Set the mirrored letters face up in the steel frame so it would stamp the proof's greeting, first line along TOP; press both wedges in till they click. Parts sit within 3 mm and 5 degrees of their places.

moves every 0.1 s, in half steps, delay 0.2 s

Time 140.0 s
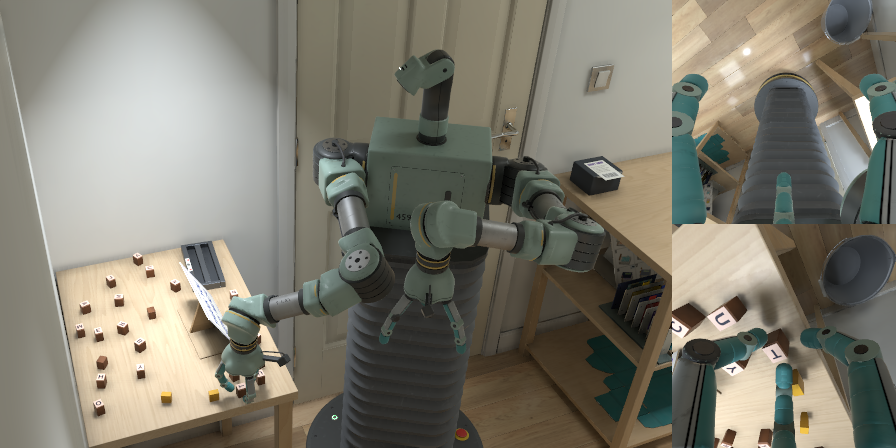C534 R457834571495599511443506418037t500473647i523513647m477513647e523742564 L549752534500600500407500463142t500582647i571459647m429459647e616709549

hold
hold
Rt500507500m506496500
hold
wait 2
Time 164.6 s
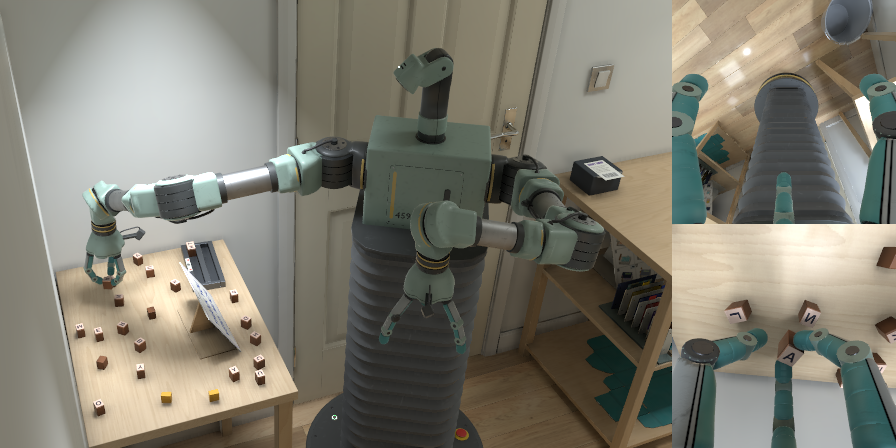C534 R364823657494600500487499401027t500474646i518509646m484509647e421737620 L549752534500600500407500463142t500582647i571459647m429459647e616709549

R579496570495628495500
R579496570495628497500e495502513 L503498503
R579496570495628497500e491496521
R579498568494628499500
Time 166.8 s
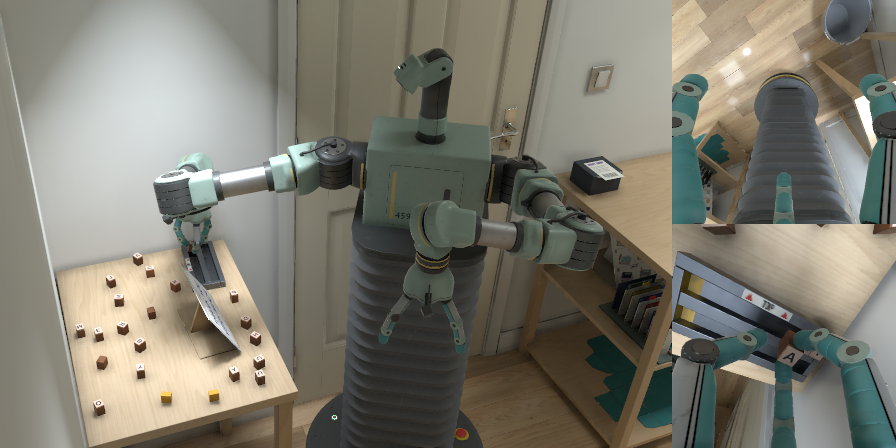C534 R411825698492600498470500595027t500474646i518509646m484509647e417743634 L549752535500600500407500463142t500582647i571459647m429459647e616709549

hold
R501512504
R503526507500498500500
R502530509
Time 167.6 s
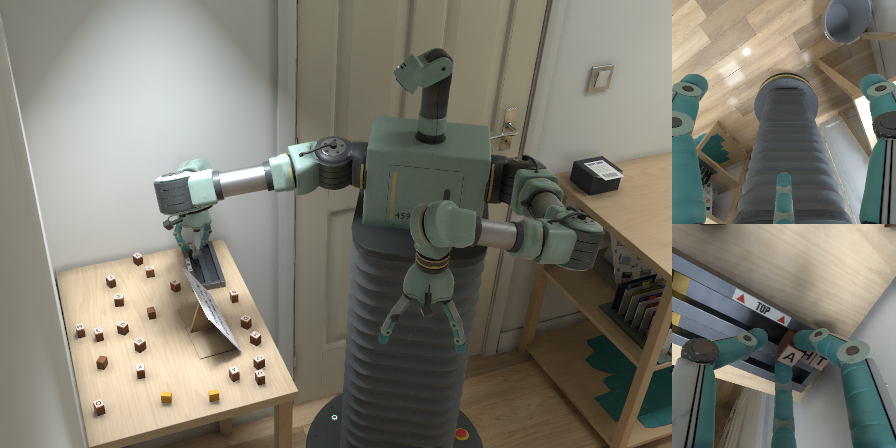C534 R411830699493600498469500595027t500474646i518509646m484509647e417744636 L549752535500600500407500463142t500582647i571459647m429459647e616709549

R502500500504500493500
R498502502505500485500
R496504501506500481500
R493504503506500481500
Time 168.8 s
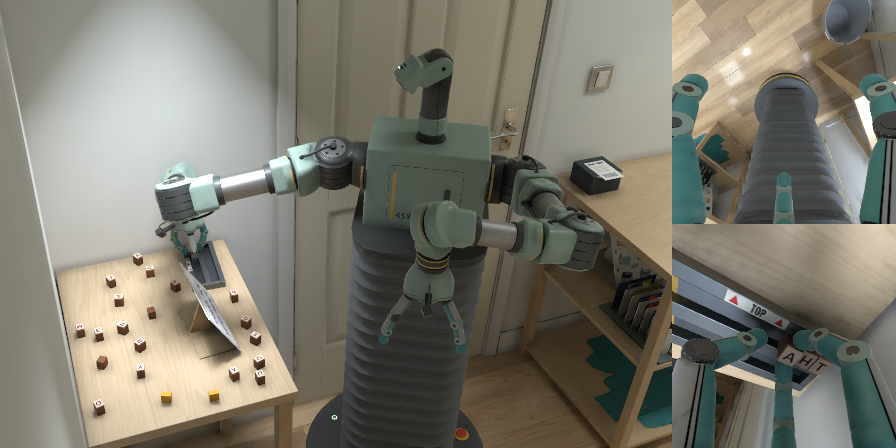C534 R410832700507600504469499595027t500474646i518509646m484509647e418747634 L549752535500600500407500463142t500582647i571459647m429459647e616709549

Rm500501500
Rt500499500i501501500
R502494502t500497500i502501500m499501500
R502478500t500498500i502501500m498501500
R500462498498498500500t500501500
R489458485498492502500i503502500m497502500
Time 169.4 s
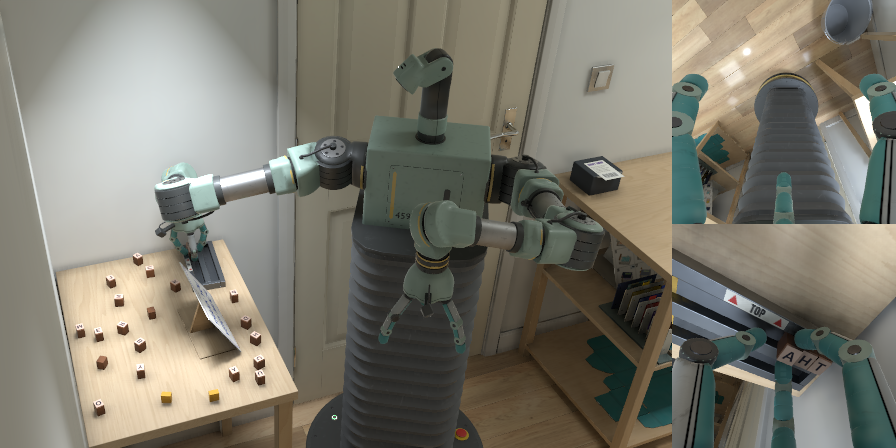C534 R410832700507600504469499595031t500472646i520509646m482510647e418747634 L549752535500600500407500463142t500582647i571459647m429459647e616709549

R473466465495482503500i503503500m496503500
R446480437495464505500
R426490415492452507500
R411496399490442508500
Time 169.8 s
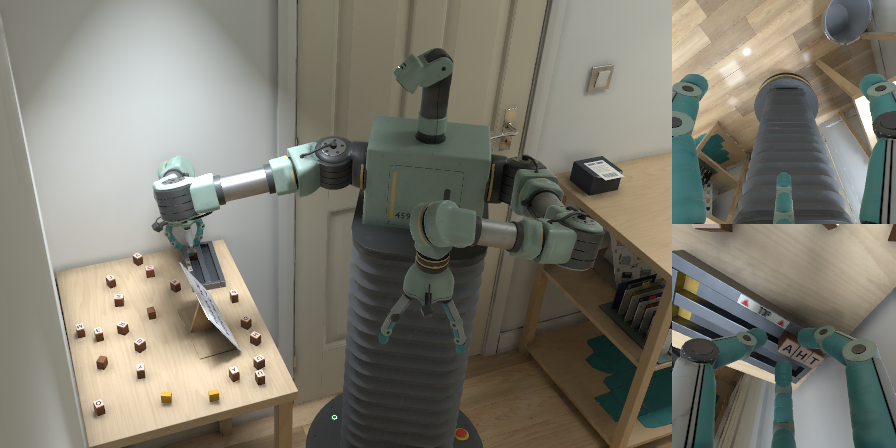C534 R407826696506600502463500593035t500473646i522512646m479512647e418745631 L549752535500600500407500463142t500582647i571459647m429459647e616709549

R408498394488440508500i500501500e514484456
R406498394486440507500
R408496396486440507500
R408496396487440505500
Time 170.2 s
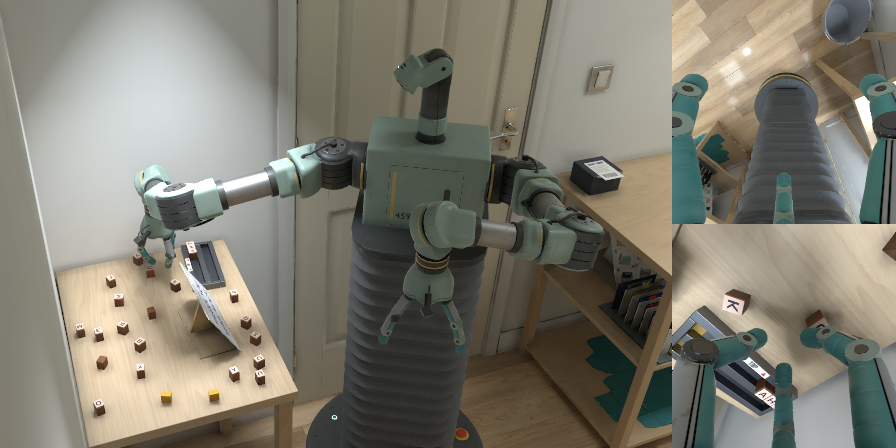C534 R391826678502600498433503575036t500473646i523513647m477513647e421744622 L549752534500600501407500463142t500582647i571459647m429459647e616709549

R411498399487442505500
R426508415489454504500
R448516438491466502500
R472514467496482501500
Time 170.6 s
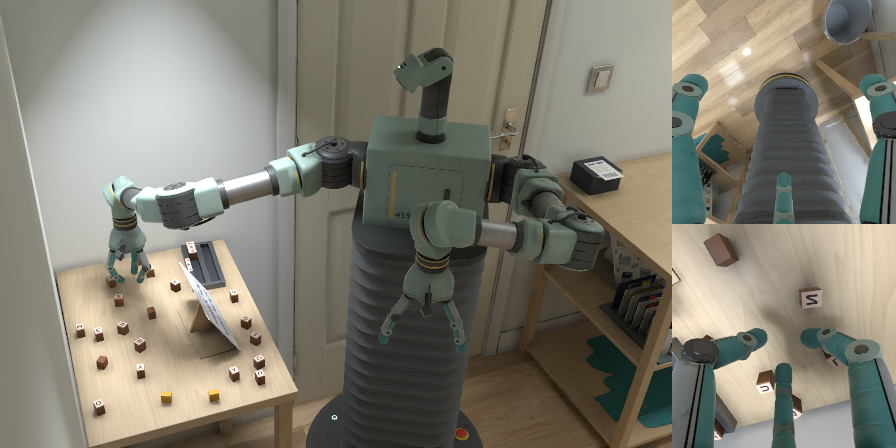C534 R374826659502600491411506546037t500473646i523513647m477513647e421742620 L549752535500600500407500463142t500582647i571459647m429459647e616709549

R490504488498492502500
hold
hold
R502496502
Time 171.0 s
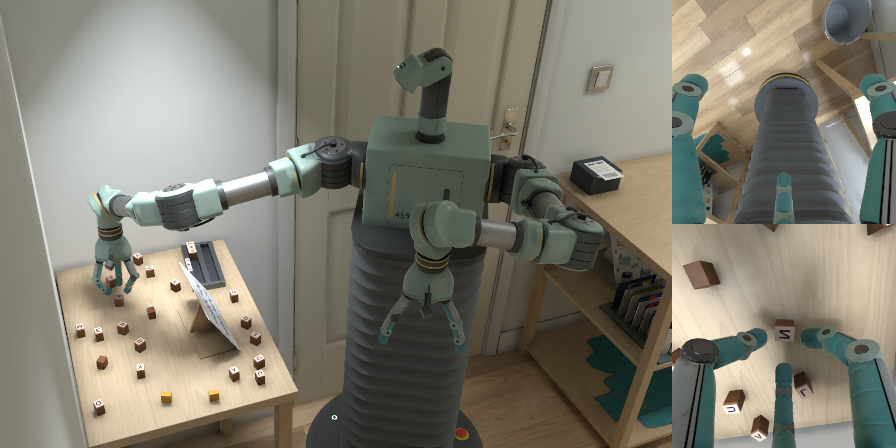C534 R369828653503599488406506535037t500473646i523513647m477513647e421744622 L549752535500600500407500463142t500582647i571459647m429459647e616709549

hold
hold
R501512504498504500500
R501528506498506500500
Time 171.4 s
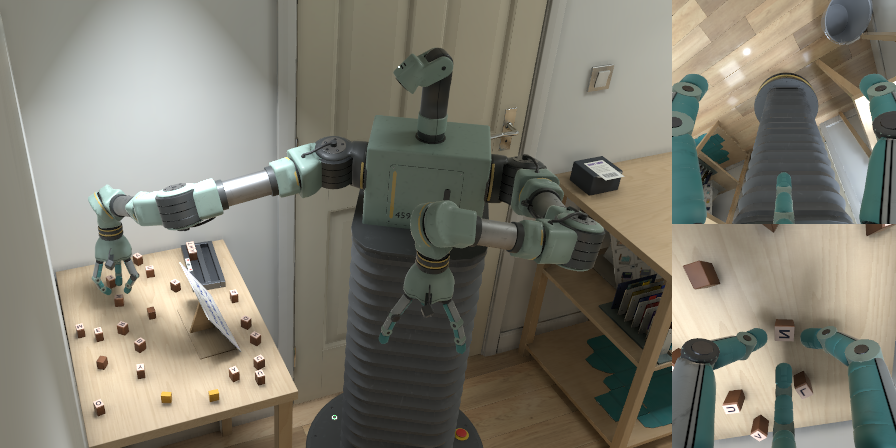C534 R369828653502599488406506535037t500473646i523513647m477513647e421744622 L549752535500600500407500463142t500582647i571459647m429459647e616709549

R501536506500506500500
R502530502
R502516500
hold
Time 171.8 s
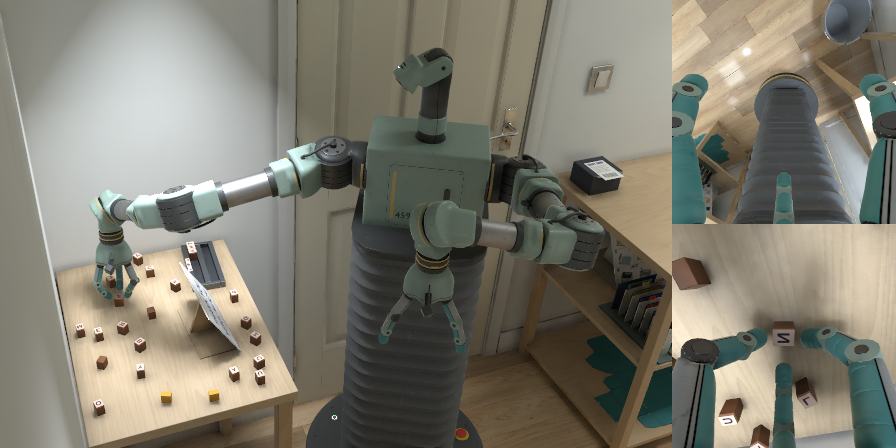C534 R369833654502599488408507538037t500473646i523513647m477513647e421746624 L549752535500600500407500463142t500582647i571459647m429459647e616709549

hold
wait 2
Rt500508500i494496500
hold
Rt500506500
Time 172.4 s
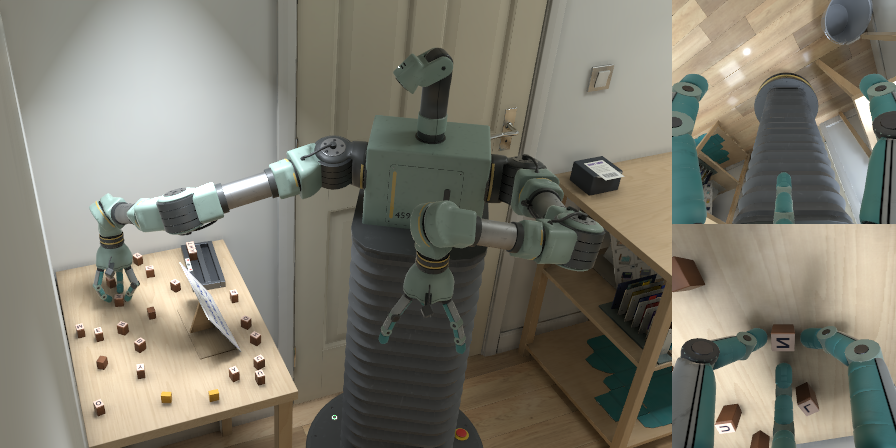C534 R369835653502599488408506538037t500473646i523513647m477513647e421748624 L549752535500600500407500463142t500582647i571459647m429459647e616709549

hold
Rt500502500i496498500
Rt500503500i495497499
Rt500504499i494496498
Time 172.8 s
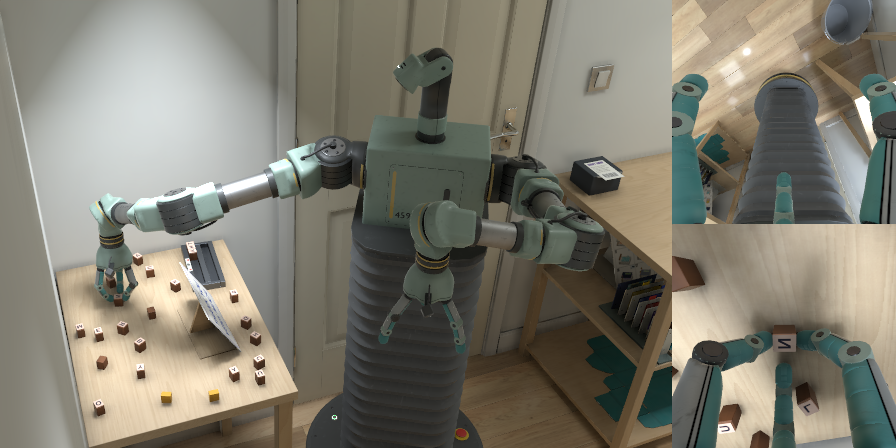C534 R369835653502599488408506538029t500480647i518511647m477513647e421748624 L549752535500600500407500463142t500582647i571459647m429459647e616709549

Ri494495497
Rt500504498
Rt500505497i495493496
hold
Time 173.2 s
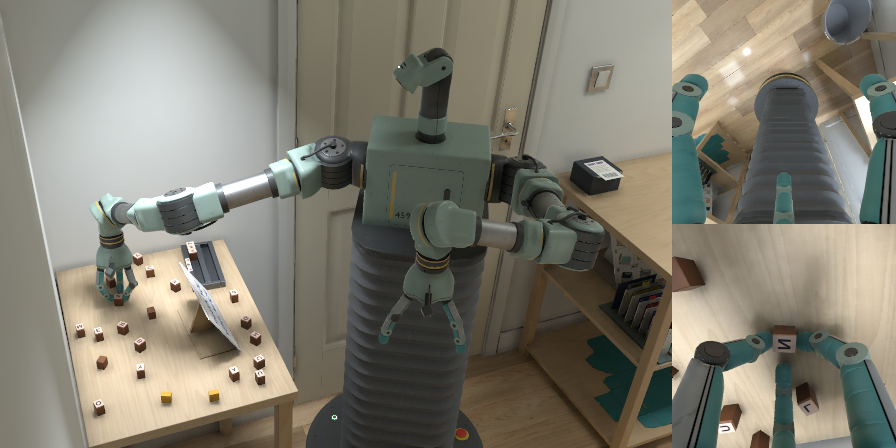C534 R369835653502599488408506538027t500481647i516511647m477513647e421748624 L549752535500600500407500463142t500582647i571459647m429459647e616709549

hold
hold
R503476503
R503454503500496500500
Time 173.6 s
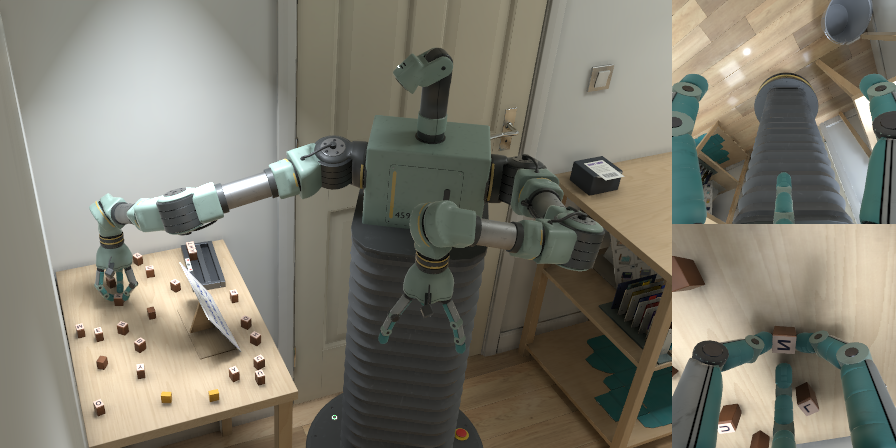C534 R369835653502599488408506538027t500481646i516510646m477513647e421748625 L549752535500600500407500463142t500582647i571459647m429459647e616709549

R510436508500482500500
R519434516498460498500
R534452532501428496500e493450505
R546476543501400494500
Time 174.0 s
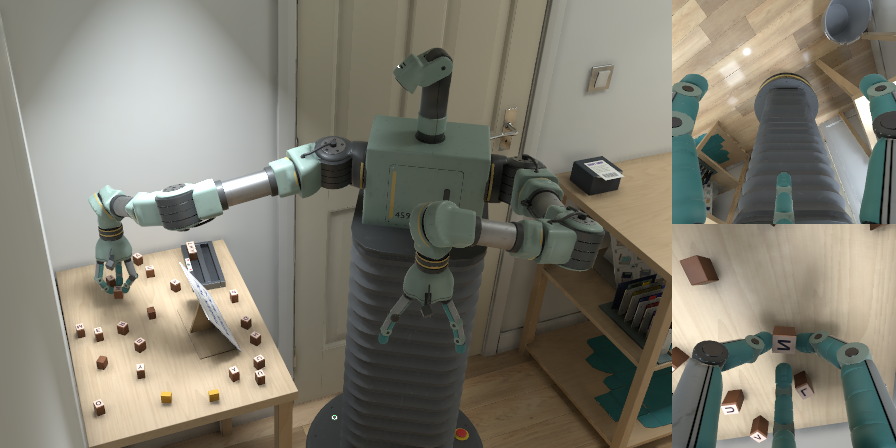C534 R369828654503599488406506532027t500481646i516510646m477513647e421744623 L549752535500600500407500463142t500582647i571459647m429459647e616709549

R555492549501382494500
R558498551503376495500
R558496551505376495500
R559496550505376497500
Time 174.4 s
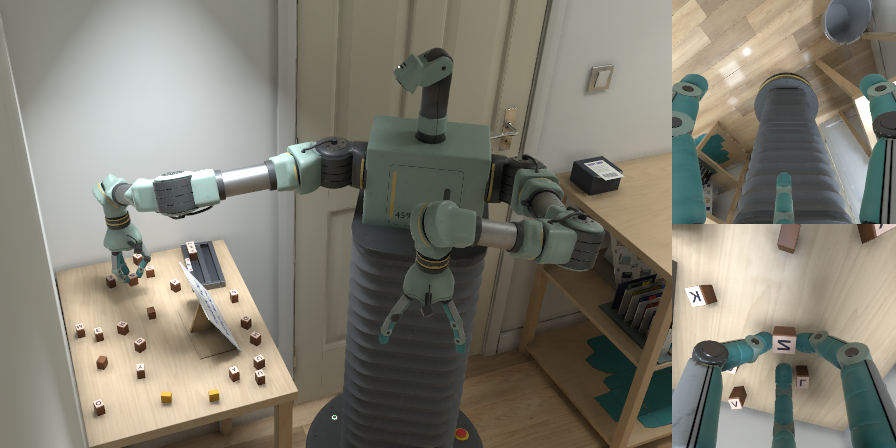C534 R377823661511599493404509473027t500481646i516510646m477513647e419736624 L549752535500600500407500463142t500582647i571459647m429459647e616709549

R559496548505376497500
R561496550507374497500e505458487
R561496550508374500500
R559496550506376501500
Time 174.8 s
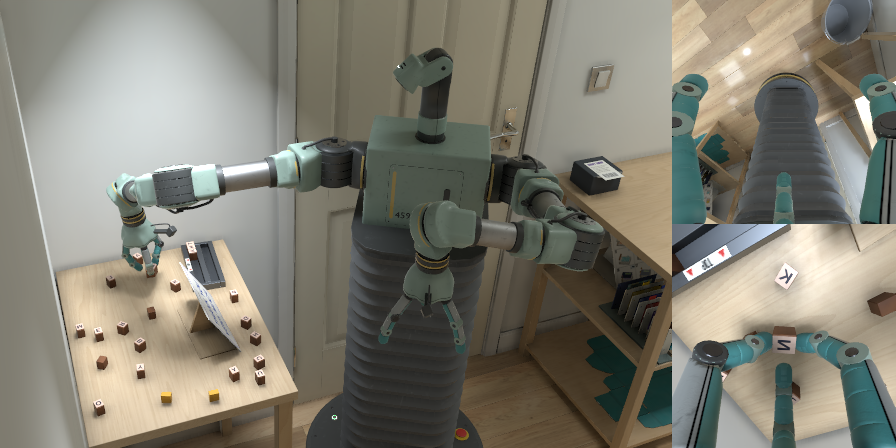C534 R387823670513599506449512415027t500481646i516510646m477513647e420731622 L549752534500600500407500463142t500582647i571459647m429459647e616709549

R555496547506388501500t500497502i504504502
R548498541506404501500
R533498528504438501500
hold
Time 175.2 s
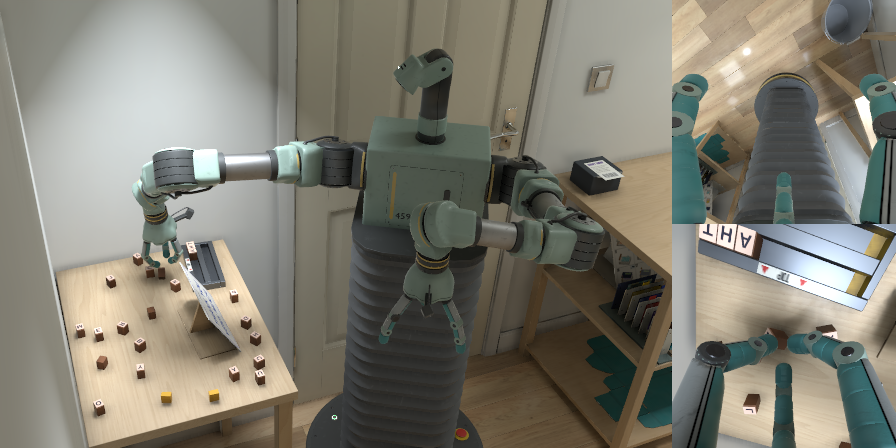C534 R397823679504599517519516403023t500483646i514507645m477513647e420721622 L549752535500600500407500463142t500582647i571459647m429459647e616709549

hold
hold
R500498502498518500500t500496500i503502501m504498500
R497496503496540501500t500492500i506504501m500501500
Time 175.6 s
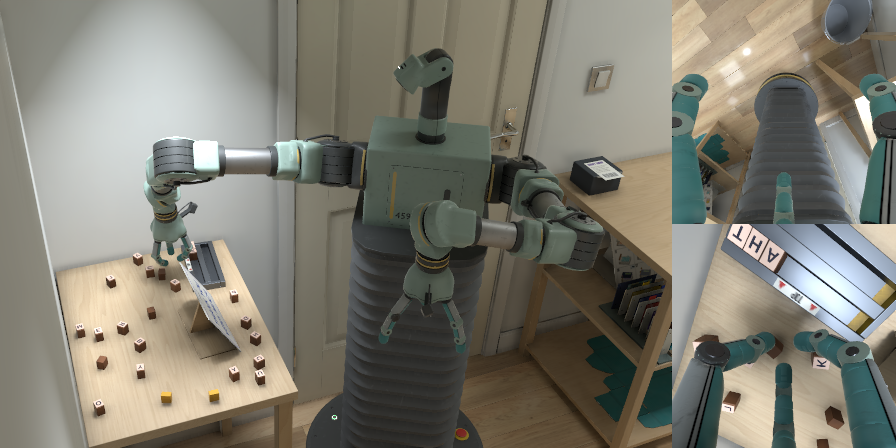C534 R400823681500598518537517409026t500481647i517510646m477513647e420716625 L549752535500600500407500463142t500582647i571459647m429459647e616709549

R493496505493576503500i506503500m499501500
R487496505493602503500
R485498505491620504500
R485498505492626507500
